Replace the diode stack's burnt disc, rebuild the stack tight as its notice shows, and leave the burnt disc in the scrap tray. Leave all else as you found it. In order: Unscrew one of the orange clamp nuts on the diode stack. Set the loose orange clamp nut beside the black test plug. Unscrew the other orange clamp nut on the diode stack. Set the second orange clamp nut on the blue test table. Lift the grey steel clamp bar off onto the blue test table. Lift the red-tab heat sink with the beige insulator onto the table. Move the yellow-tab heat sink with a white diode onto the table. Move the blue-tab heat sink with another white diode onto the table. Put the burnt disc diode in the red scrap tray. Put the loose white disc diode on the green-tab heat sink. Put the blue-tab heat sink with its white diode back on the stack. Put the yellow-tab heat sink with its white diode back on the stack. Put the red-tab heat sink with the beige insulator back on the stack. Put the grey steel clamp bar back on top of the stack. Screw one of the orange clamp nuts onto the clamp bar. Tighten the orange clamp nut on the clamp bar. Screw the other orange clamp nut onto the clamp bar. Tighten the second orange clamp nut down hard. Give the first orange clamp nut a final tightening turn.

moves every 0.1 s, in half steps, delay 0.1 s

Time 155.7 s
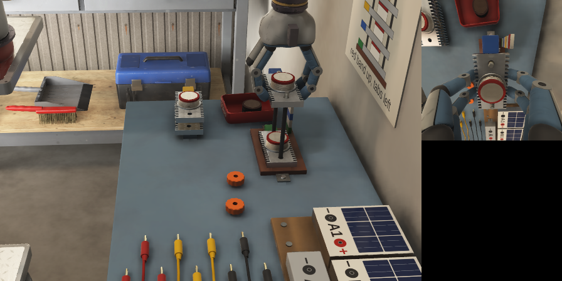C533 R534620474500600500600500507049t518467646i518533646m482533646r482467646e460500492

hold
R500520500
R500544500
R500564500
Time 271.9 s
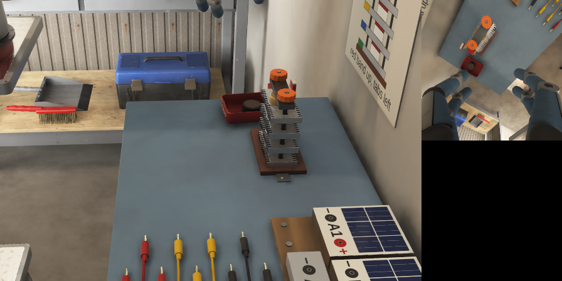C533 R510583486500600500426500433080t518452647i518548647m482547647r482452647e428475502

hold
hold
hold
hold
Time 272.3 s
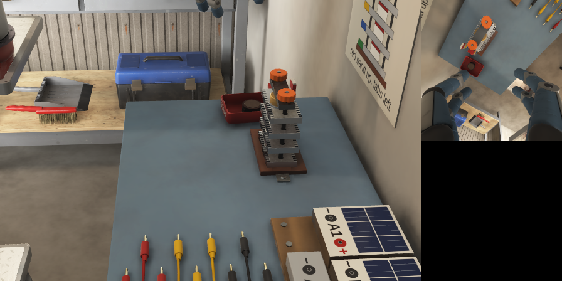C533 R510583486500600500426500433080t518452647i518548647m482547647r482452647e428475502

hold
hold
hold
hold
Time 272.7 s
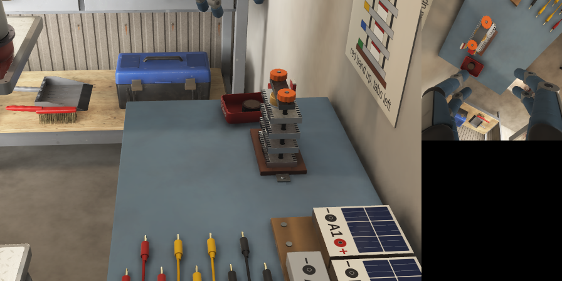C533 R510583486500600500426500433080t518452647i518548647m482547647r482452647e428475502

done
